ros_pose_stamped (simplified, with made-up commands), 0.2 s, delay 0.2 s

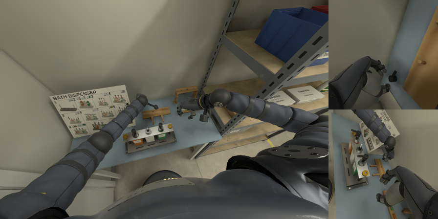R 405 -205 217, 0 0 -100, 71 70 0, 34, tips 15 22 124, 24 71 126, 7 71 125, -10 40 66, -22 39 60. L 678 42 48, 18 41 -89, -92 39 0, 33, tips 15 -23 124, 24 -71 125, 6 -71 125, -10 -40 66, -21 -39 60. Base. Camera 120 -17 730, 56 -13 -82, -23 -97 0
right_pose: {position: {x: 0.4047, y: -0.2046, z: 0.2170}, orientation: {x: 0.384, y: 0.923, z: 0.001, w: 0.000}}
right_gripper: {position: 0.0338}
right_thumb: {thumb_x: 0.0146, thumb_y: 0.0223, thumb_z: 0.1242}
right_index: {index_x: 0.0236, index_y: 0.0712, index_z: 0.1257}
right_middle: {middle_x: 0.0068, middle_y: 0.0710, middle_z: 0.1253}
right_ring: {ring_x: -0.0096, ring_y: 0.0398, ring_z: 0.0661}
right_little: {little_x: -0.0215, little_y: 0.0392, little_z: 0.0595}
left_pose: {position: {x: 0.6779, y: 0.0423, z: 0.0481}, orientation: {x: -0.537, y: 0.811, z: 0.125, w: 0.193}}
left_gripper: {position: 0.0330}
left_thumb: {thumb_x: 0.0150, thumb_y: -0.0229, thumb_z: 0.1240}
left_index: {index_x: 0.0238, index_y: -0.0709, index_z: 0.1253}
left_middle: {middle_x: 0.0064, middle_y: -0.0709, middle_z: 0.1254}
left_ring: {ring_x: -0.0096, ring_y: -0.0404, ring_z: 0.0660}
left_little: {little_x: -0.0215, little_y: -0.0389, little_z: 0.0597}
base: {forward: 0.0000, left: 0.0000, turn_left: 0.000}

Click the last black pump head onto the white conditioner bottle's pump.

right_pose: {position: {x: 0.4047, y: -0.2046, z: 0.2171}, orientation: {x: 0.384, y: 0.923, z: 0.001, w: 0.000}}
right_thumb: {thumb_x: 0.0147, thumb_y: 0.0224, thumb_z: 0.1243}
right_index: {index_x: 0.0236, index_y: 0.0716, index_z: 0.1257}
right_ring: {ring_x: -0.0096, ring_y: 0.0398, ring_z: 0.0662}
right_little: {little_x: -0.0212, little_y: 0.0393, little_z: 0.0590}
left_pose: {position: {x: 0.6781, y: 0.0441, z: 0.0228}, orientation: {x: -0.537, y: 0.811, z: 0.125, w: 0.193}}
left_gripper: {position: 0.0331}
left_thumb: {thumb_x: 0.0151, thumb_y: -0.0228, thumb_z: 0.1240}
left_index: {index_x: 0.0234, index_y: -0.0705, index_z: 0.1248}
left_middle: {middle_x: 0.0064, middle_y: -0.0702, middle_z: 0.1254}
left_ring: {ring_x: -0.0097, ring_y: -0.0397, ring_z: 0.0656}
left_little: {little_x: -0.0210, little_y: -0.0388, little_z: 0.0589}
